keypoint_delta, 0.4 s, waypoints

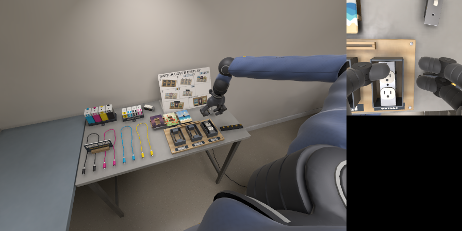R 253 664 720, 1 98 19, 97 -6 25, 40, tips 0 -33 160, 15 29 160, -15 30 160. Base. Head -32 43. Camera 1636, 0 68 73, 100 0 0

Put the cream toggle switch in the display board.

R523506608496500497506501491t500499498i500503500m500503500 B500500500
